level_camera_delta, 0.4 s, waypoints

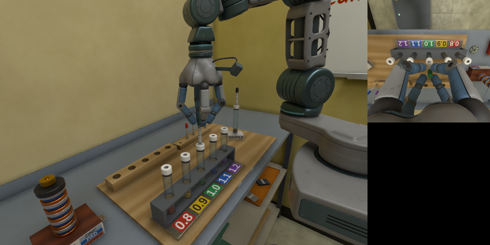R 38 178 483, -2 100 0, -100 -2 -8, 22, tips 0 -21 157, 20 0 157, 0 21 157, -20 0 157. Base. Camera 424, -2 36 93, 100 6 0

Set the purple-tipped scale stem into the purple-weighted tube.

R502463532500500499501t500500500i502500500m500499500r499500500 B499500500
